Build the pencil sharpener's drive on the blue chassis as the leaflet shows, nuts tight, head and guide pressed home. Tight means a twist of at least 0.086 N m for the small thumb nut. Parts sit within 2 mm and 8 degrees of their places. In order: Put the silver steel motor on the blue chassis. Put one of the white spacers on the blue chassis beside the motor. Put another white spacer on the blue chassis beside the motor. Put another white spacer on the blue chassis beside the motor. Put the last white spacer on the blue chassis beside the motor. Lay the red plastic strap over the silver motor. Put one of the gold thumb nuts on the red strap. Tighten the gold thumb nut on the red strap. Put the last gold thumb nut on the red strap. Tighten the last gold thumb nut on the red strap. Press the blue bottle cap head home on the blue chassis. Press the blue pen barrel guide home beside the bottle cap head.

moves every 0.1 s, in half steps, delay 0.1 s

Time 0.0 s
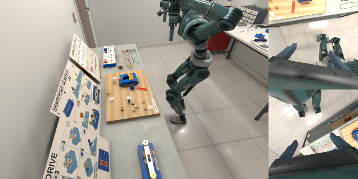C541 R557591563500600499480499402110e572550635 L556595483501600500520500598110e612558438

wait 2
B501502501
B501505503
B502508504
B502511505
B503513507
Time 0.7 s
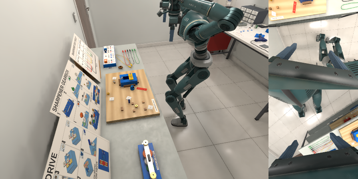C541 R556591561500600499481499402110e571550633 L555595480500600500520500598110e612558436

B503515508
B504518509
B504520510
B505522512
B505524513
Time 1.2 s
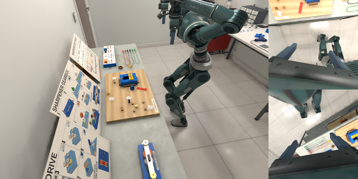C541 R552591549500600499484499401110e565550623 L554595469501600500516500599110e612558427

B506527514
B506529514
B506530515
B507532516
B507533518
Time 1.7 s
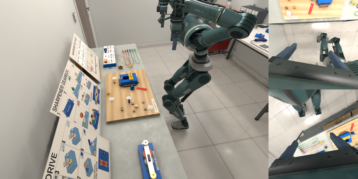C541 R547591531500600499489499401110e556550606 L553596451500600500511500599110e613558413

B507535518
B507536519
B508538519
B508539520
B509539520
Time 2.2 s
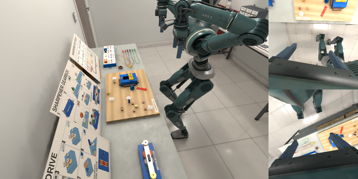C541 R541591508500600499496499400110e546550583 L553595428500600500504500600110e616558395

B509540521
B508541521
B508541521
B508541521
B509541521
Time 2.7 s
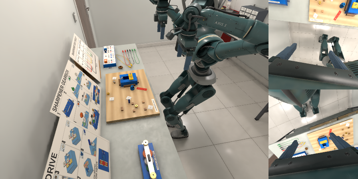C541 R537591480500600499504499400110e536550556 L555595401500600500496500600110e620558374

B509541521
B508541521
B508540521
B508539521
B508539520
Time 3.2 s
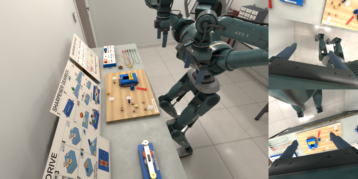C541 R535591453500600499512499401110e527550528 L559595376500600500488500599110e626558353

B508538519
B508537519
B508536519
B507534518
B507533517
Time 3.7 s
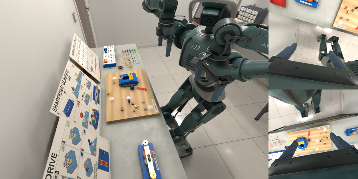C541 R534591428500600499519499402110e522550502 L564595352500600500481500598110e633558334

B506531516
B506530515
B506527514
B506525513
B505523512
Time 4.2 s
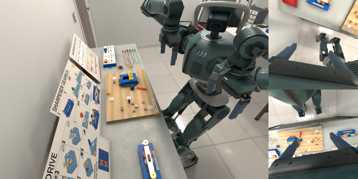C541 R536591407500600500524500403110e519550480 L570596334500600501476500597110e639558320

B504522511
B504519510
B504516509
B503514507
B502512506
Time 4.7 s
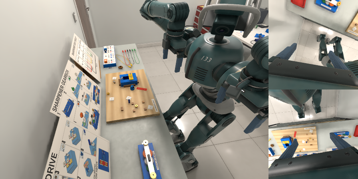C541 R537591394500600500528499404110e517550466 L574596322500600501472500596110e644558310

B502509505
B502506504
B501504502
hold
hold
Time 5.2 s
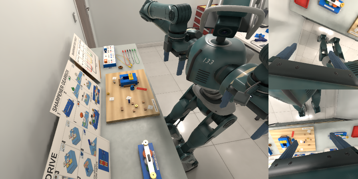C541 R538591390500600499529499404110e517550460 L575596318500600500471500596110e647558306

hold
hold
hold
R497502501500500500460
R484512514500500500460
R468524529500502500460
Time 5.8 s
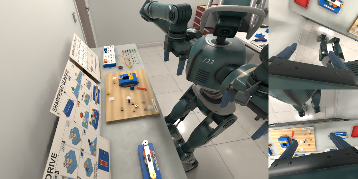C541 R538591390500600499529499404110e517550460 L576595318500600500471500596110e647558306

R449536544500508500460
R435546555500518500460
R428552561500528500460
R427554562500534500460e486532575
R427554562502538501460e491530573
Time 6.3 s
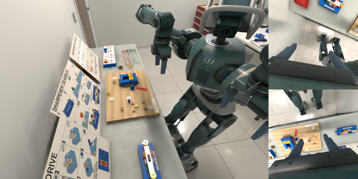C541 R524601402500600499517499401064e511558474 L575595318500600501471500596110e647558306

R427556562502538501500e494534568
R425556562500538500500e496536567
R425556562500538500500
R427556562502540501500
R427556562501538503500
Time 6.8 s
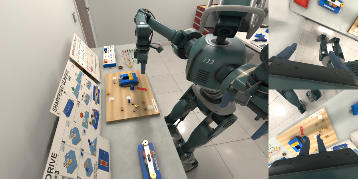C541 R505616419501600499482499402024e509567493 L575595318500600501471500596110e647558306

R425556562499538502500
R427558562500538500500
R428558561502538501500
R428558561502538501500e509524531
R428558561499538502500
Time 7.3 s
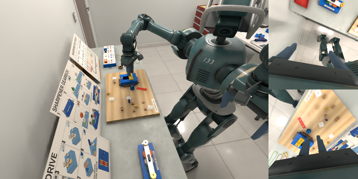C541 R486632435500600500449500414024e511578506 L575595318500600500471500596110e647558306

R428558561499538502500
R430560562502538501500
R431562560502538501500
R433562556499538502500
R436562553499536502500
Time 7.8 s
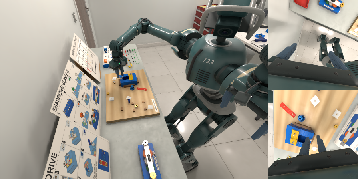C541 R467648452500600500422500437024e512586511 L575595318500600500471500596110e647558306

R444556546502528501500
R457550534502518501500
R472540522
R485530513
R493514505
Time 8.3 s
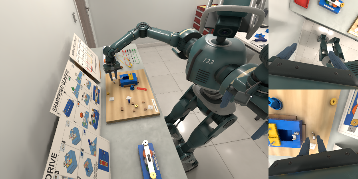C541 R454662463501600500410501456024e510592510 L575595318500600500471500596110e647558306

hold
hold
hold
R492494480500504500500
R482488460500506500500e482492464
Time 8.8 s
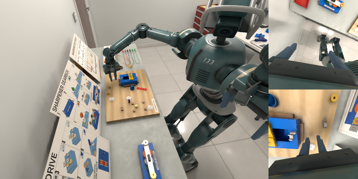C541 R453664464500600500410500456024e510593510 L575595318500600500471500596110e647558306

R476492444500508500500e473492447
R473502440500510500500e474498443
R479512452
R485514471499504502500
R493508488
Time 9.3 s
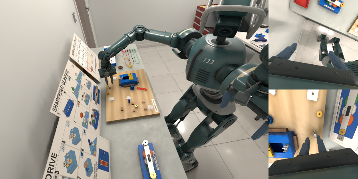C541 R448664451500600500408501462024e504593497 L575596318500600500471500596110e647558306

hold
R500500500
hold
R500500500
hold
R500506500
R500518500
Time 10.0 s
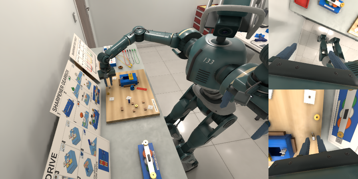C541 R447665450500600500407500463024e503593496 L575595318500600500471500596110e647558306

R500526500
R500524500
R500516500
hold
hold
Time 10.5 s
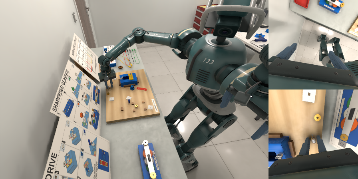C541 R447670450500600500407500463024e503596495 L575595318500600500471500596110e647558306

R500500500500502500483
hold
hold
hold
hold
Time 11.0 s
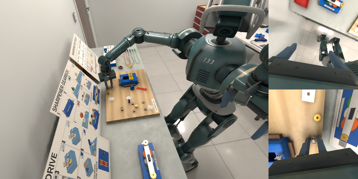C541 R447670450500600500407500464023e503596495 L575595318500600500471500596110e647558306

hold
hold
hold
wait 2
R504478502
R511458505500504500500
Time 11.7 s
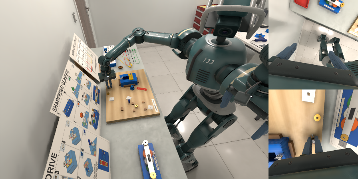C541 R447670450500600500407500463011e503596495 L575595318500600500471500596110e647558306

R526448510498526499500
R542450518498552499500
R552454525500574500500
R558460528501586498500e533470552
R560466527501592498500
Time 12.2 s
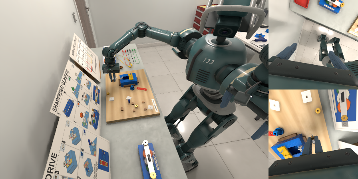C541 R456657454499600500400499504011e508589505 L575595318500600500471500596110e647558306

R560470527501592498500
R562474528500592500500
R564478529498592499500
R564484529498590499500e540496546
R560490527500586500500
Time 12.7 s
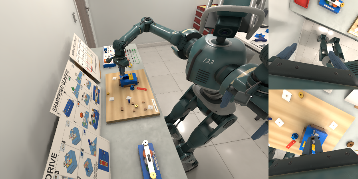C541 R473649461499600499437500577011e517586518 L575595318500600500471500596110e647558306

R551498523501574498500
R540506517501558498500
R528514511501534498500
R516518508500514500500
R507514504500504500500
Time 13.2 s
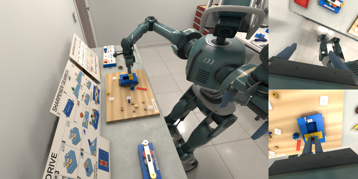C541 R484650465500600500483500599011e525587527 L575595318500600500471500596110e647558306

hold
hold
hold
R501512498498500508500
R501524498497502516500
R503526499497502514500
